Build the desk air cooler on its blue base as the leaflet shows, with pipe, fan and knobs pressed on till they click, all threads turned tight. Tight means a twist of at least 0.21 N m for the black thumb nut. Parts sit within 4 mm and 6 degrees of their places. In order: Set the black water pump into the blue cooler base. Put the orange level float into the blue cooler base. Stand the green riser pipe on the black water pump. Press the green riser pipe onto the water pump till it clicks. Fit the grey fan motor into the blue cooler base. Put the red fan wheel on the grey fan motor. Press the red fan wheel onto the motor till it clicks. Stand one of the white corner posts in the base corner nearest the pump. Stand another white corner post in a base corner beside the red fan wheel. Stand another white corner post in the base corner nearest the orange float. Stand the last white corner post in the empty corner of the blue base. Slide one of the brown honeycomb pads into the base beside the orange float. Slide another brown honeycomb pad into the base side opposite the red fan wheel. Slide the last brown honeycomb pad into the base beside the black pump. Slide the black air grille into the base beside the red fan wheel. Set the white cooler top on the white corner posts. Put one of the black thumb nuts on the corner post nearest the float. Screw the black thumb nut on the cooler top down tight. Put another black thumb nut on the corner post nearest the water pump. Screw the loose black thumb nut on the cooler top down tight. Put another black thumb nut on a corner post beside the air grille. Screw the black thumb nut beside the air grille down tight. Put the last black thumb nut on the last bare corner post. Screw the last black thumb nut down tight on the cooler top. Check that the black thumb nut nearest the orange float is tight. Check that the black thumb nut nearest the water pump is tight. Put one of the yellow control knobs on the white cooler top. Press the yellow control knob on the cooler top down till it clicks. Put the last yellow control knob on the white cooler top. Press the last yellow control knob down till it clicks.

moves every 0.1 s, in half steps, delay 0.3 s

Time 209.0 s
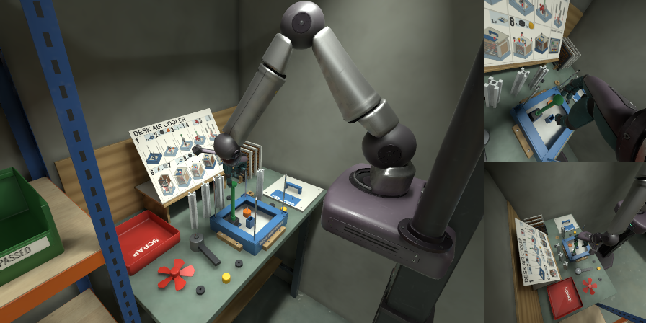C527 R493622452501599512514488598042t515518624i524575626m506575625r490540566l479539559e537499418

B500508500
B500521499
B500536499
B501549499
B501556499
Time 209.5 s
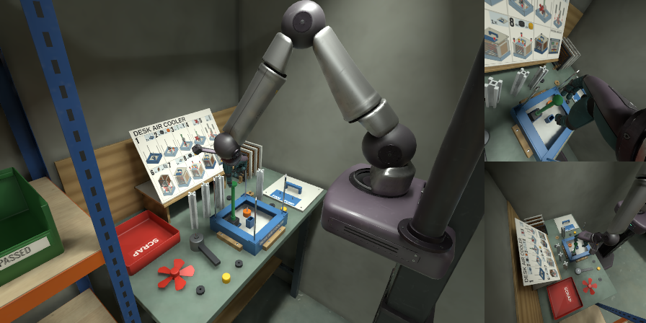C527 R492622452501599512514488598042t515518624i524575626m506575625r490540566l478539559e536498417

B501558499
B500553499
B500544499
B500531499
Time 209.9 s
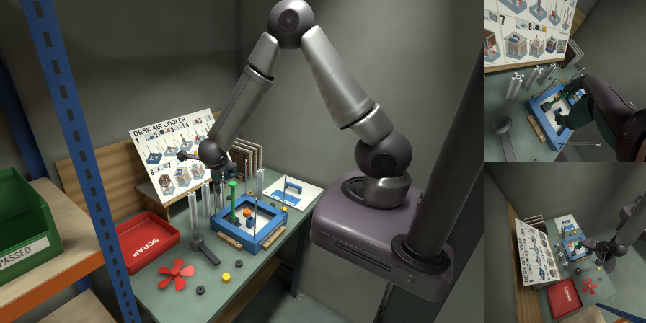C527 R481622438501599512515488598042t515518624i524575626m506575625r490540566l478539559e525498403

B500516499
hold
hold
hold
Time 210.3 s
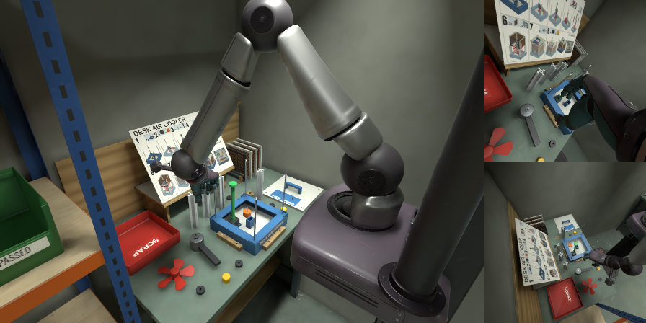C527 R469622423502599512515488598042t515518624i524575626m506575625r490540566l479539559e514498389

hold
hold
hold
hold
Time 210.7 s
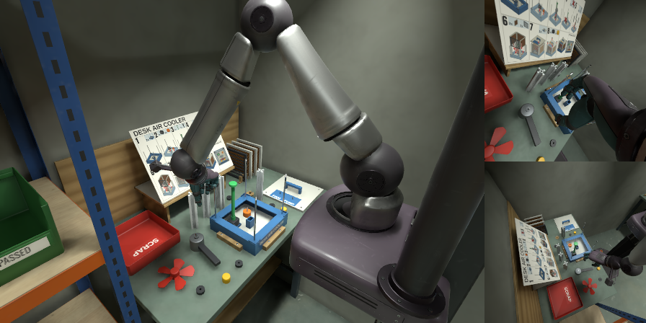C527 R470622423501599512515488598042t515518624i524575626m506575625r490540566l478539559e514498388

hold
R485482517496502488500t500492500i500508500m500508500
R465474535491506473500t500485500i500515500m500515500
R443504555483510459500
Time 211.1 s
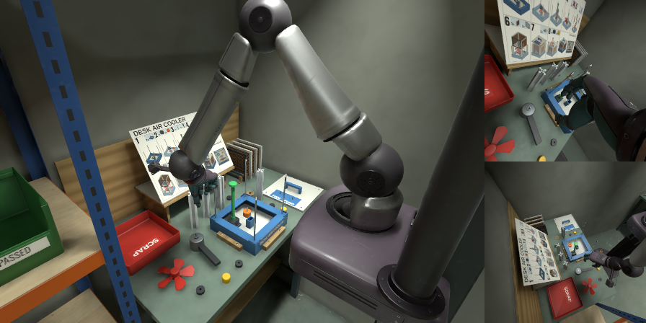C527 R469622422502599512515488598042t515518624i524575626m506575625r490540566l479539559e513498388

R434554565478510452500
R446610554476510450500
R465648535477510453500
R484666514481510458500
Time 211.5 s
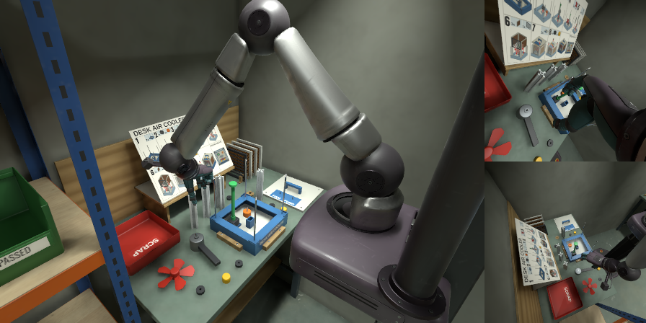C527 R465619426512599509516490598067t515506625i524588626m506588625r490540566l479539559e512501391

R499670502482508464500
R505652496487506471500e443662510
R508626495491504480500
R507582497
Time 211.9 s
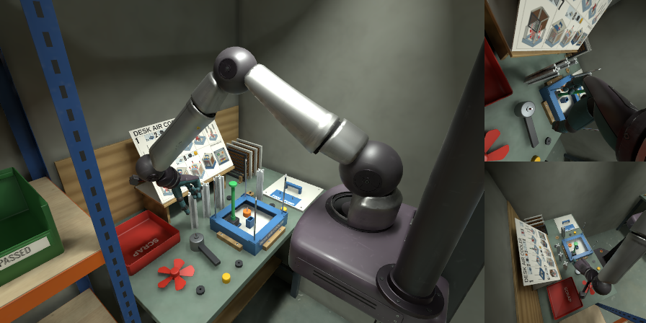C527 R459638432537593495520497598072t515503624i524590626m506590625r490540566l479539559e497525401

hold
hold
hold
hold
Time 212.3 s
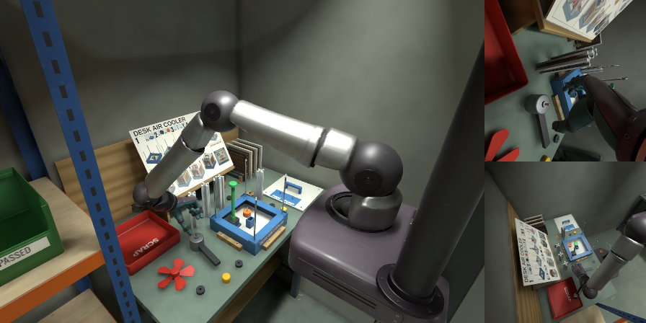C527 R460659432549587489523500597072t515503624i524590626m506590625r490540566l479539559e490546402

hold
R500520500
R500542500
R500564500
R500572500
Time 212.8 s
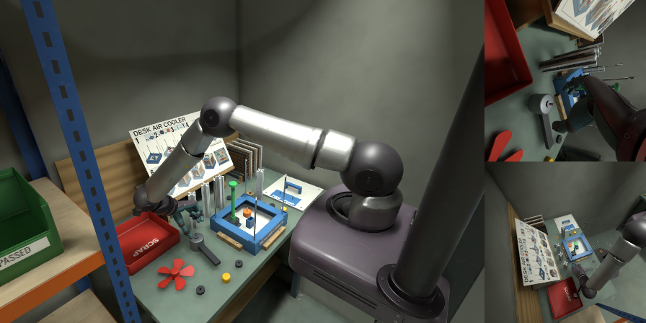C527 R460661432549587489523500597072t515503624i524590626m506590625r490540566l479539559e490548402

R502568501
R502556501
R503536499
R503520499
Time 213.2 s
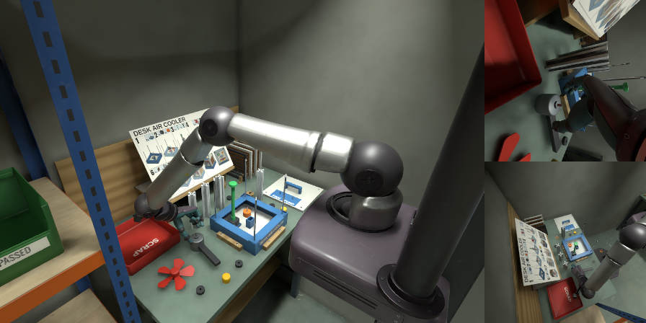C527 R459668431549586489523500597072t515503624i524590626m506590625r490540566l479539559e489556402

hold
hold
hold
hold
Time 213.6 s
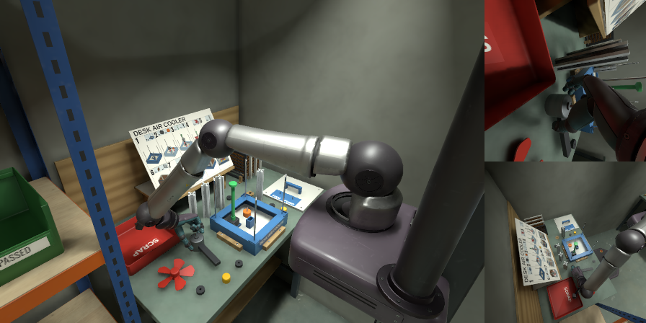C527 R459676431549586489523500597072t515503624i524590626m506590625r490540566l479539559e488562401

Rt500505500i500496500m500495500
hold
Rt500505500i500496500m500495500
Rt500505500i500496500m500495500
Ri500496500m500495500
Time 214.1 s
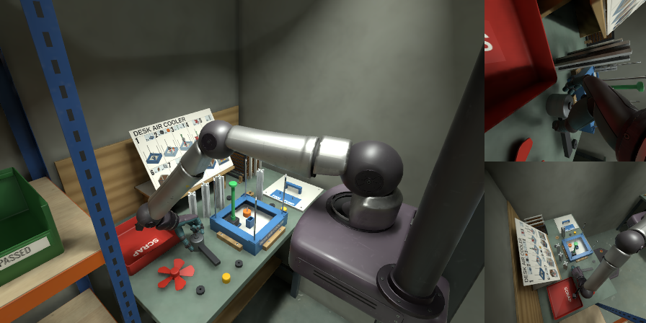C527 R459676431549587489523500597067t515506624i524588626m506587625r490540566l479539559e488563401

Rt500504500i500496500m500495500
Rt500504500i500495500m500495500
Rt500504500i500495500m500495500
Rt500504500i500495500m501500500
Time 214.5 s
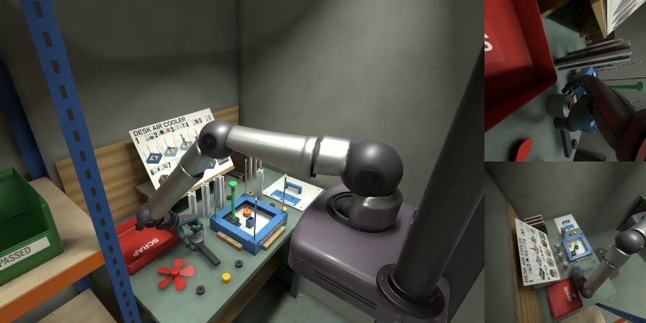C527 R459676431549587489523500597056t515511624i524583626m506581625r490540566l479539559e488563401

Rt500499500i500495500m500501500
Rt500501500i500499500m500499500
Rt501515498i499493499m500492498r500500499l500500499
Rt502530493i499487497m500485496r500500497l501500497
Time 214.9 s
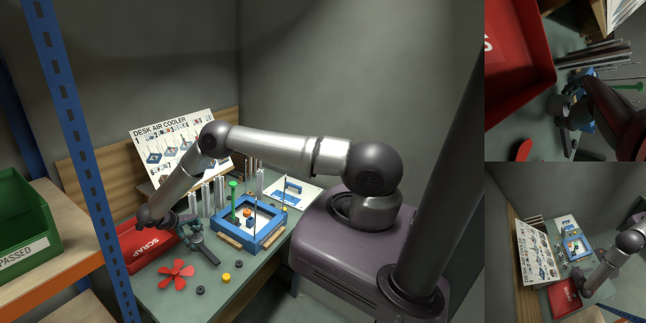C527 R459676431549587489523500597050t515514624i524578626m506579625r490540566l479539559e488563401

Rt503538489i498482496m499482495
R503480502r500500497l501501497
R503446502t503537489i498480496m499481494r500500497l501501497
R505404503502500504500e509406501
R510364503505500508500r500500497l500500498
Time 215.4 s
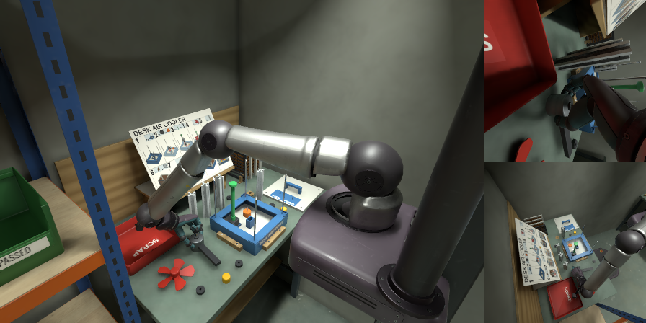C527 R459676431549587489523500597046t515516624i524576625m506577625r490540563l479539557e488563401

R516336505511500513500
R524322510516498519500r500501497l500500498
R536318515525498529500
R549320523533496539500e578312463
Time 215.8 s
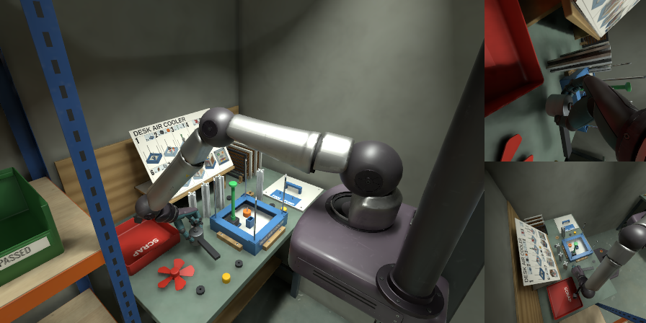C527 R459666432547587490522500597045t516516624i523576625m506577625r490540560l479540554e489552402

R569330533541496548500r499501499l500501499e592316446
R589344542552496557500e598332431
R612372554558494563500
R632404564562494568500t502538488r500501499l500501499
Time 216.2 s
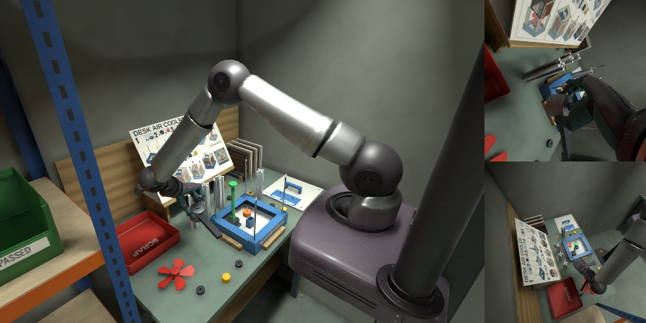C527 R463639434535593500522492597045t516516624i523576626m506576625r490541557l479540552e497524400

R647442570560494567500e542446465
R653476572558494566500e506496506
R653506572558494563500e468548546
R651534568558494563500
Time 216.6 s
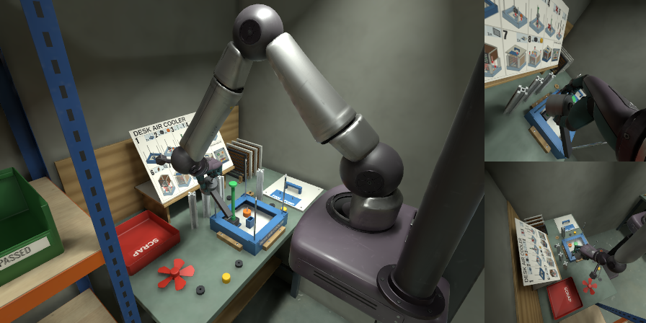C527 R475618443505596529525471592045t515516624i523576626m506576625r490542556l478541551e511501390

R641556557558492563500
R614578532554490561500
R587596504552490557500
R553600483542492547500
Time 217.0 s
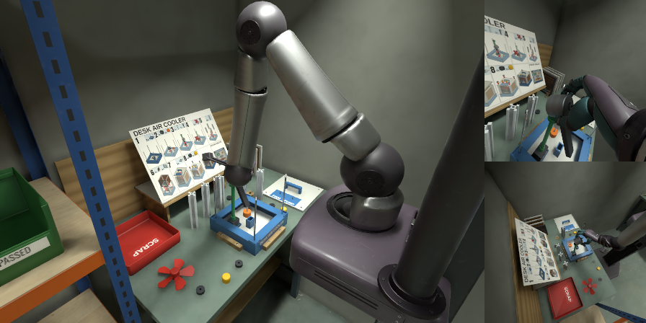C527 R498616456476579557535453581045t514516624i523576626m506577625r490542556l478542551e510504393

R528598473530494532500
R513574475517498518500
hold
R504520493
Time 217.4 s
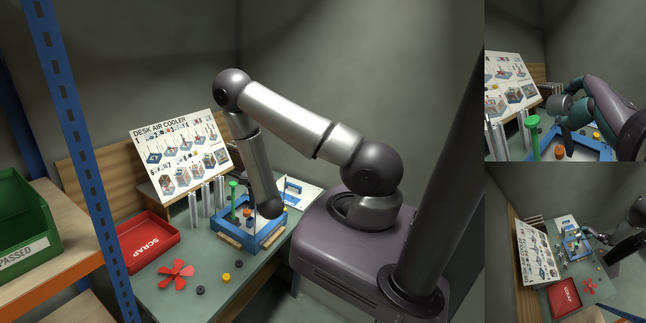C527 R512628461454550573547444568045t514516624i523576626m506577625r490542556l478542551e496538408

hold
hold
Rt505538488r500501500
hold
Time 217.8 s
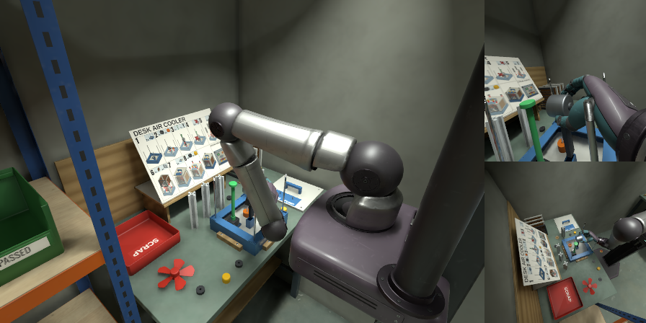C527 R513637458450541576551443564045t514516624i523576626m506577625r490542556l478542551e493554410

R503498499500496504500
R504500498498494508500
R505502496498492508500
hold
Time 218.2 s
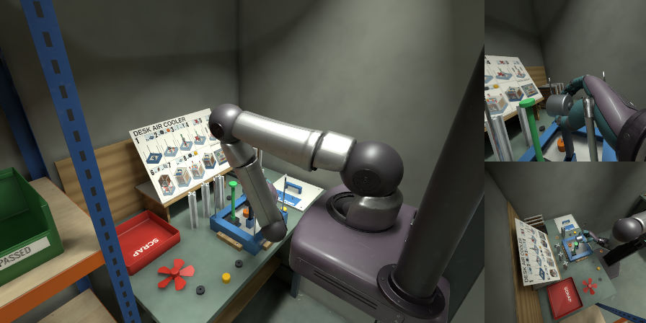C527 R513637458450541576551443564045t514516624i523576626m506577625r490543556l478542551e493555410

R504500498501498503500
hold
hold
hold
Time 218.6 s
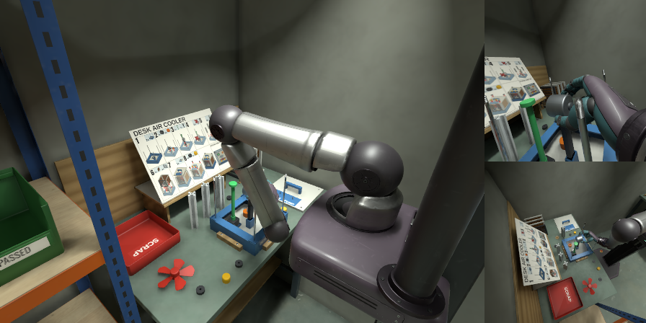C527 R513638457446540574551445567045t514516624i523576626m506577625r490543556l478542551e493556411

hold
R503498499503498499500
R503502499
R503504499
R503508499500500500500
R502510501
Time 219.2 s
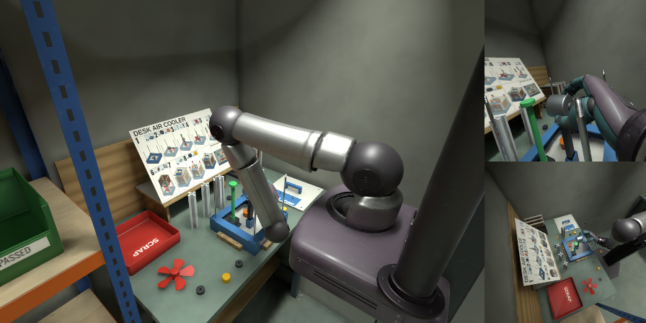C527 R513638457446539574551445566045t514516624i523576626m506577625r490543556l478542551e493556411

R502512501
R502512501t506538488i498481495
R503508499
hold
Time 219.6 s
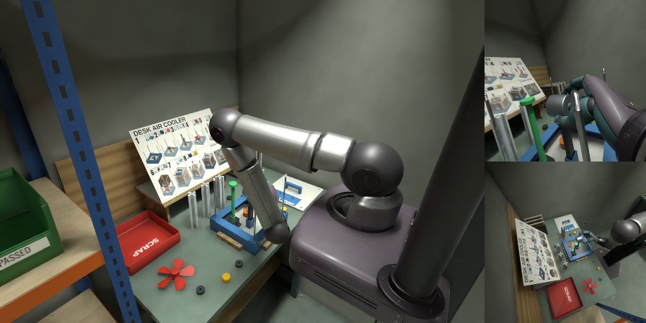C527 R513639457446539574550444566045t514516624i523576626m506577625r490543556l478542551e493558411

hold
hold
hold
R503512499
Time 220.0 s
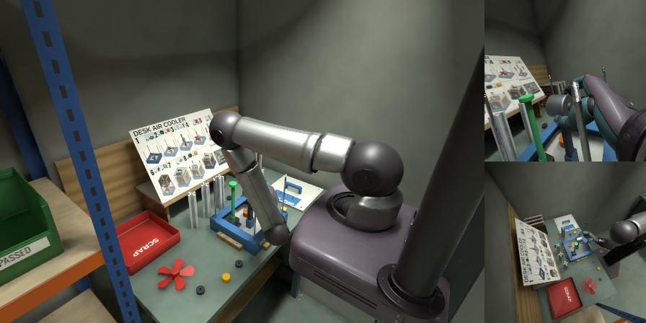C527 R513640457446539574550444566045t515516624i523576625m506576625r490543556l478542551e493560411

R503524499500498500500
R503534499500496500500e495538492
R503536499e492542486
R503532499e489538479
R503528499e487532476
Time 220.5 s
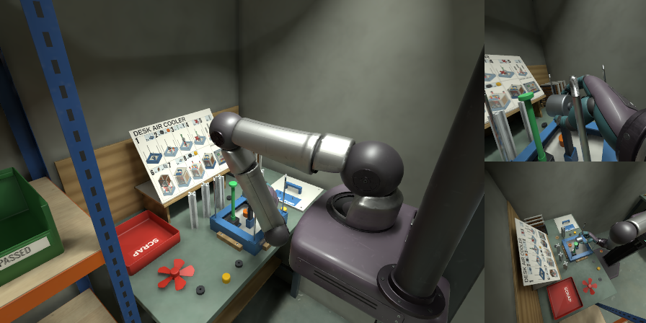C527 R513642457446539574550444566045t515516624i523576625m506576625r490543556l478542551e493561411

R503522499
R501518498
R501512498
hold
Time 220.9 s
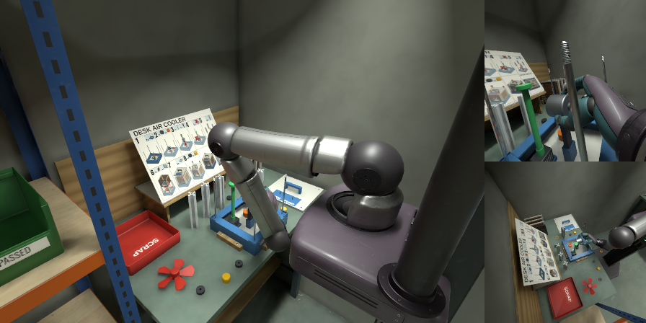C527 R513647457445539573549444567045t515516624i523576625m506576625r490543556l478542551e492567409

hold
hold
Rt503529493i499485497m500486496
Rt501510499i500495499m500495499
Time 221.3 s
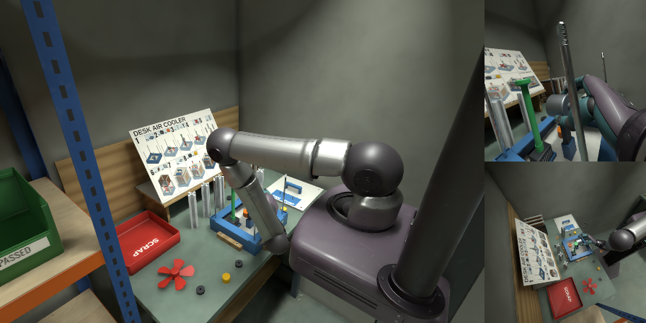C527 R513649457445539574549444567045t515516624i523576625m506576625r490543556l478542551e491570407

Rt500499500i500501500m500501500
Rt500497500i499503500m500503500
Rt500495500i499504500m500504500
Rt500488499i500511500m500511500r500498503l500499504
Rt500492500r500499503l500499503
Rt500497500i501504500m500503500r500498506l501498505
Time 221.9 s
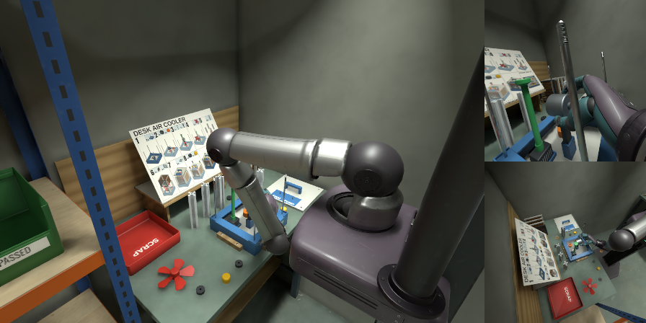C527 R513649457445539573549444567051t515514624i523579625m506580625r490543556l478542551e491570407

R503494502r500499504l500500503
R502468501t500502500i500498500l500500503
R503436499r500500502l500500502
R501400498r500500502
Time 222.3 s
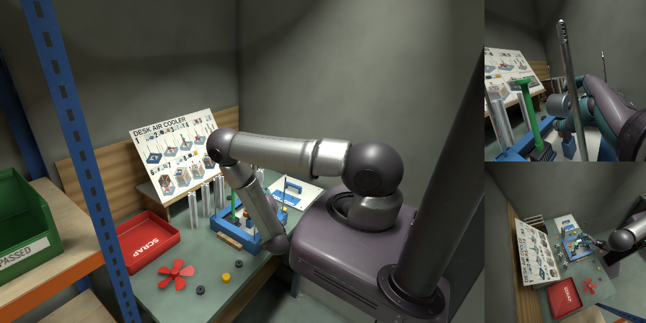C527 R513650457445539573549444567068t515505624i524588626m506588625r490541561l478540555e491570407

R500376493r500500502l501500501
R487366476498502496500r500500502l501500501
R468370452492508493500
R434404425482518484500l500499501
